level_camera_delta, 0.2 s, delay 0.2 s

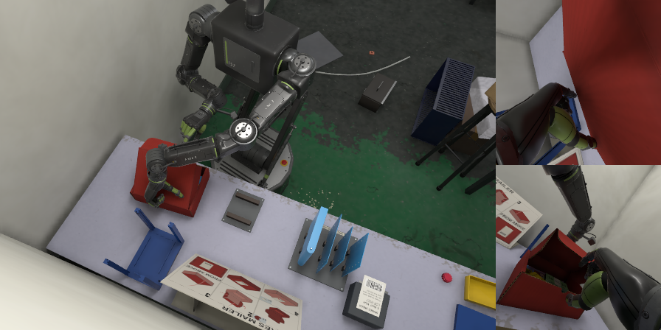R -218 1144 682, -42 64 -64, -34 -77 -54, 42, tips 15 10 124, 15 90 125, 7 44 74, -10 41 66, -21 39 60. L -282 1180 456, 48 83 -28, 88 -45 15, 65, tips 19 7 123, 15 -103 125, 7 -43 74, -10 -40 66, -22 -39 60. Base. Camera 1280, 1 89 46, 100 -1 0

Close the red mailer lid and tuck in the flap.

R503504507504498497497t500500500i500493500m500500500r500500500l500500500 L502505507499491506498t502499500i500500500m500500500r500500500l500500500 B500500500
